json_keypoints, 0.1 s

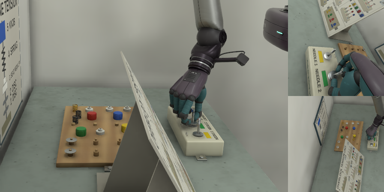R 343 59 33, 0 0 -100, 57 82 0, 10, tips 18 29 107, 18 63 108, 7 44 68, -10 42 60, -22 40 54. Base. Camera 511 1062 423, -4 -95 -30, -100 3 5
{"arm": {"points": [342.4, 58.3, 152.9, 334.0, 46.4, 32.9, 351.0, 70.8, 32.9], "thumb": [18.3, 28.8, 106.8], "index": [17.6, 62.9, 108.4], "middle": [6.6, 44.1, 67.8], "ring": [-10.2, 41.8, 60.0], "little": [-21.9, 40.4, 54.3]}, "base": [0.0, 0.0, 0.000]}

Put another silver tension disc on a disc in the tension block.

{"arm": {"points": [342.4, 58.7, 146.4, 334.7, 47.9, 26.4, 350.1, 69.9, 26.5], "thumb": [18.0, 30.2, 105.6], "index": [18.2, 59.0, 106.8], "middle": [6.6, 44.1, 67.9], "ring": [-10.4, 41.7, 59.2], "little": [-21.6, 40.5, 54.3]}, "base": [0.0, -0.1, 0.000]}
